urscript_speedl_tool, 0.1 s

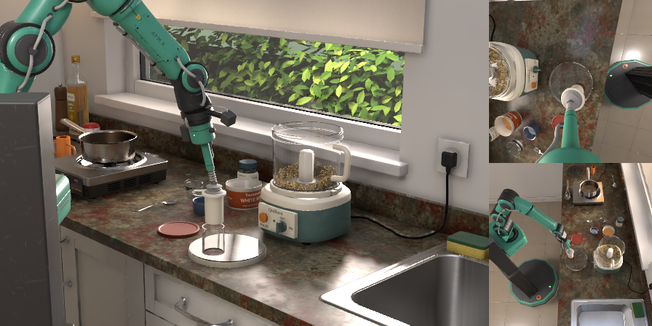R -61 528 1721, 20 97 11, -56 21 -80, 0. Camera 678, 0 26 97, 100 0 0

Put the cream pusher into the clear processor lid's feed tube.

speedl(in_tool([-0.012, 0.017, 0.064, -0.03, -0.03, -0.04]), a=5)
rq_move(255)
